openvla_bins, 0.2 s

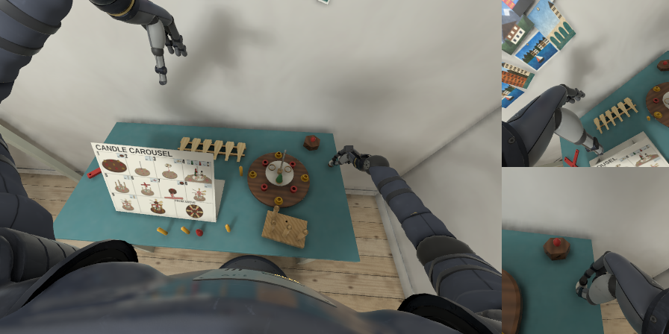R 379 -28 847, -39 33 86, 40 -78 48, 4, tips 16 32 125, 16 59 126, 7 44 69, -9 41 61, -21 40 56. L -180 -238 429, 0 53 85, -15 84 -52, 96, tips 15 12 123, 21 -106 124, 4 -106 125, -13 -107 122, -28 -104 102. Base. Camera 753, 0 -53 -85

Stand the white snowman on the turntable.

128 125 123 128 128 128 0 128 128 128 128 128 128 128 128 128 128 128 128 128 128 128 128 128 128 128 128 128 255 128 128 128 128 128 128 128 128 128 128 128 128 128 128 128 128 128 128
